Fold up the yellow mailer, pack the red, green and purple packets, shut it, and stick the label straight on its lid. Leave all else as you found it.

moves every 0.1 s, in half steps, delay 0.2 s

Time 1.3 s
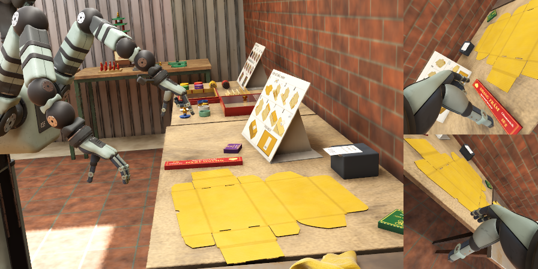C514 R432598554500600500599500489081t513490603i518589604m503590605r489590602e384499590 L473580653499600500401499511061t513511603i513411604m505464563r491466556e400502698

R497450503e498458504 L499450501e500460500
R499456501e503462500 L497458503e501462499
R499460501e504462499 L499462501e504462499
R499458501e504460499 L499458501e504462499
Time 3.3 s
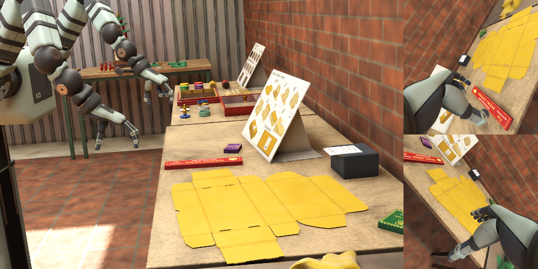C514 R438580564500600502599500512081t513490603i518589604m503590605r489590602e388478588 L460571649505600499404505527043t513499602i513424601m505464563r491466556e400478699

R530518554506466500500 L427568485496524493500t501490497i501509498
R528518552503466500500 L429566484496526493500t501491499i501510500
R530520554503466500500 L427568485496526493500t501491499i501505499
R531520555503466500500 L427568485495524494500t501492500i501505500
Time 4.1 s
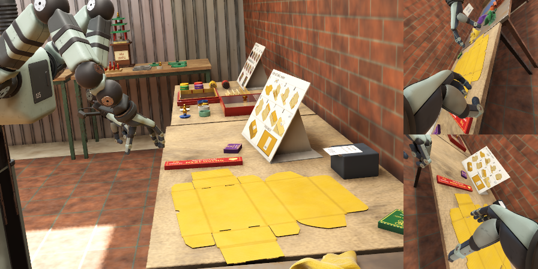C514 R453590589495600507577499563081t513490603i518589604m503590605r489590602e401490587 L427603641513598488424518562012t514478591i514443591m505464563r491466556e412493686

R528520555501466501500 L479514498i500501500m500500501
R528518555501466501500 Lt501492498i501508497m500500498r500500499
R528518555504466502500 Lt500499500i500500501m499500500r500500501
R530520554504466502500 Lt500499500i499497501
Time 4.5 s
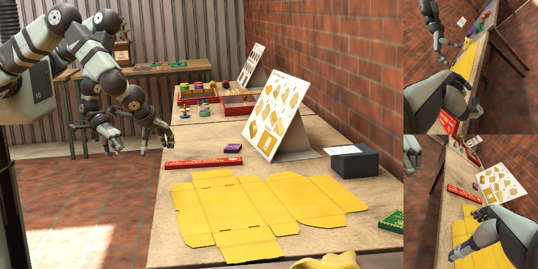C514 R459595601492599507558499582081t513490603i518589604m503590605r489590602e407499588 L419611639515598485431521569010t514478591i515446591m505464562r491466555e418504681

R530520551501468501500 Lt500501501m500500501
R518512535501478501500
R505504514
hold
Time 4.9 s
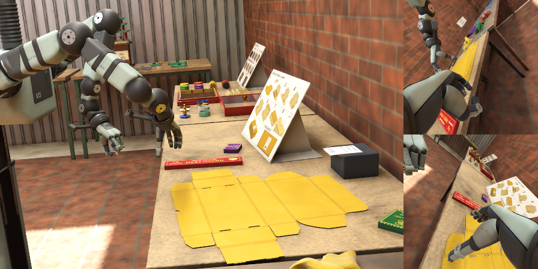C514 R466600613488599506536498593081t513490603i518589604m503590605r489590602e413511589 L419611639515598485431521569009t514476590i514445592m505464562r491466556e418504681

hold
hold
hold
R499498501
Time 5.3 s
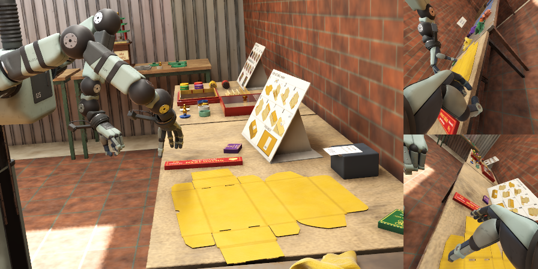C514 R466600613488599507535498594081t513490603i518589604m503590605r489590602e414513589 L419610639515598485431521569009t514476591i514445592m505464562r491466556e418504681

hold
R497496503
hold
R497498503
hold
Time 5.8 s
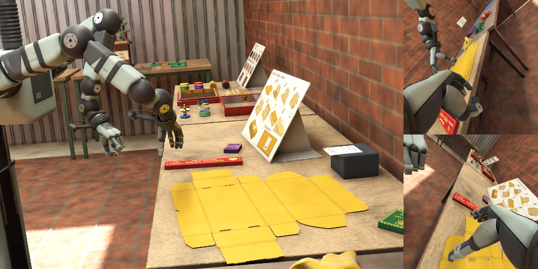C514 R466600613488599507535498594081t513490603i518589604m503590605r489590602e414513589 L419611639515598485431521569009t514476591i514445592m505464562r491466556e418504681

B501499501
B503494503
B506487507
B510479511
L497500494 B513471515
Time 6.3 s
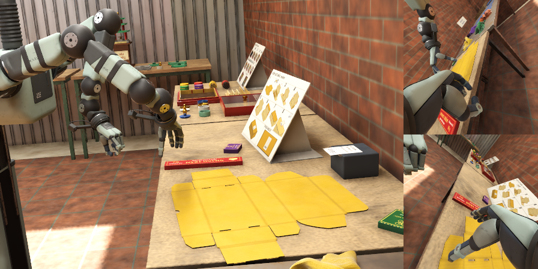C514 R466600614488599507534498594081t513490603i518589604m503590605r489590602e415513588 L419610639515598485431521569009t514476591i514445592m505464562r491466556e418504680

B517464519
B520459522
B523453525
B526448528
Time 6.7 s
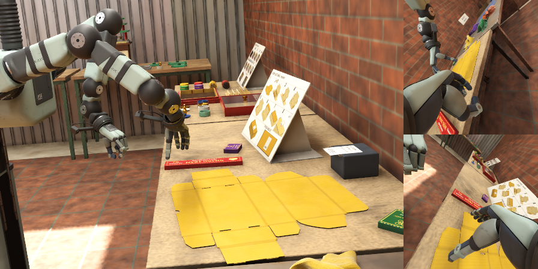C514 R473600607487599506530498595081t513490603i518589604m503590605r489590602e422514579 L424610630516598486427521565009t514476591i514445592m505464562r491466556e421504671

B528445530
B529442532
B530439533
B531438533
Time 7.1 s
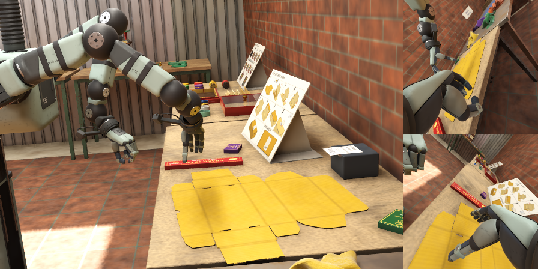C514 R483600597487599505523498597081t513490603i518589604m503590605r489590602e437513564 L433610616517598487423521560009t514476591i514445592m505464562r491466556e429504655

B531438533
B530439533
B529441532
B528445530
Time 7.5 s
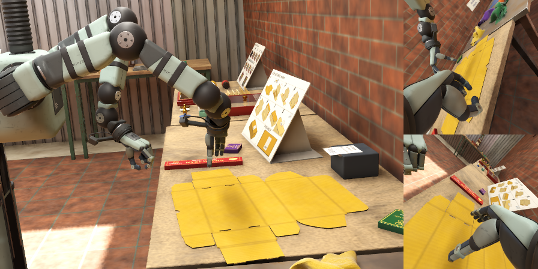C514 R502600583486599504512498599081t513490603i518589604m503590605r489590602e457513547 L450610596518598489417521551009t514476591i514445592m505464562r491466556e439504637

B526448528
B524452526
B521457523
B518464519
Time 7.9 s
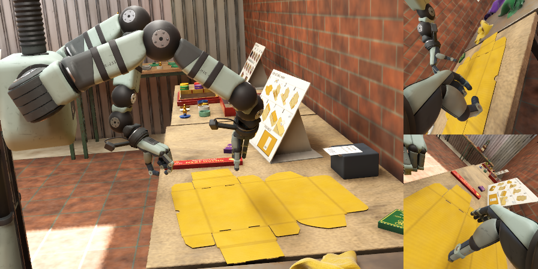C514 R518600573486599502502498600081t513490603i518589604m503590605r489590602e477513533 L465611581519598491412521543009t514476591i514445592m505464562r491466556e450504621

B514470516
B511477513
B507484509
B504492504
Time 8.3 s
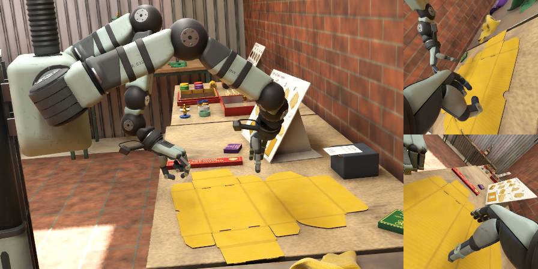C514 R530600567486599502496498600081t513490603i518589604m503590605r489590602e490513525 L476611572519598492410521537009t514476591i514445592m505464562r491466556e459504611

hold
hold
hold
hold
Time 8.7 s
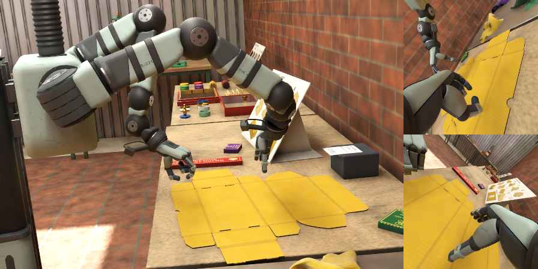C514 R532600566486599501495498600081t513490603i518589604m503590605r489590602e494513523 L479611570520598492409521536009t514476591i514445592m505464562r491466556e461504608

hold
hold
hold
hold
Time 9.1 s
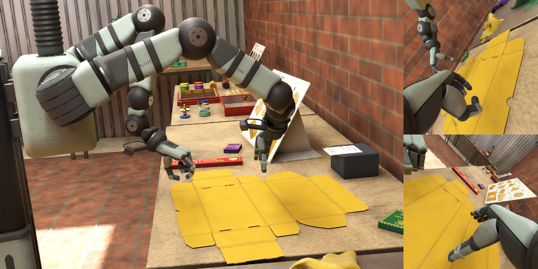C514 R532600566486599501495498600081t513490603i518589604m503590605r489590602e494513523 L478611570520598492409521536009t514476591i514445592m505464562r491466556e461504608

R500526503 L482520498e516536512
R503556503 L468542494e529570511
R504570504 L464552492e530586516
R504568504 L466552493
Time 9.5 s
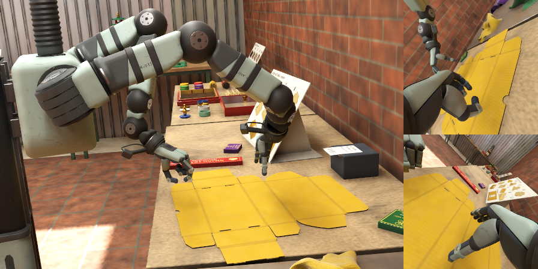C514 R532604566486599501495498600081t513490603i518589604m503590605r489590602e495515523 L476614570520598492409521536009t514476591i514445592m505464562r491466556e462507609

R503564503 L472554496500498500500
R501562501499498499500 L479552495e507546466
R499552501 L489530497
R497542500 L496508498
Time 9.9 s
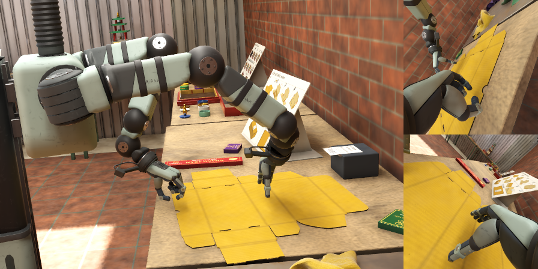C514 R534619567486599501494498600081t513490603i518589604m503590605r489590602e498528523 L470626569519598492409521535009t514476591i514445592m505464562r491466556e468524610

R497538500
R497536500
R496528498
hold
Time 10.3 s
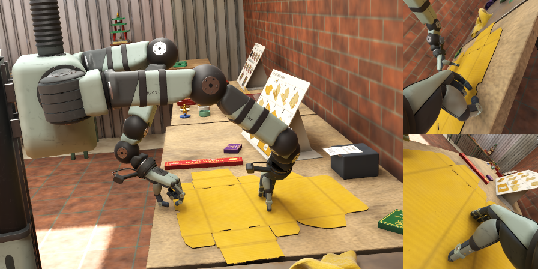C514 R534627567486599501493498600081t513490603i518589604m504589605r489590602e499538522 L470628569520598492409521535009t514476591i514445592m505464562r491466556e468527606

Rm498501502
hold
Rm497502502
Rm496502502
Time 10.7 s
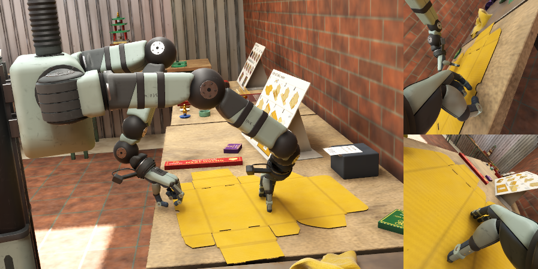C514 R535628568487599503493496600081t513488603i518589604m505588604r489590602e499541521 L469628568520598492409521535009t514476591i514445592m505464562r491466556e468527605

Rt499502501m496503502 L503498503
Rm495503502
Rt498502501 L503500503
Rm495503502
Rm495503502
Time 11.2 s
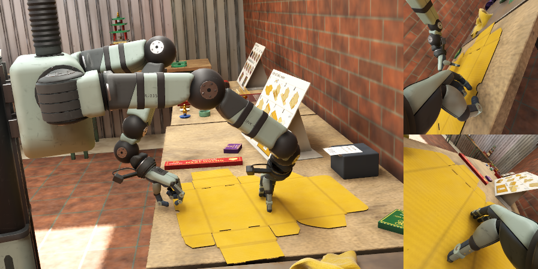C514 R535627568488599504493495600081t513489603i518589604m505588605r489590602e499541521 L469628569520598493409521535009t514476591i514445592m505464562r491466556e468526605

Rm494504502
Rt498502501m494504501
R494530500
Rm494504500
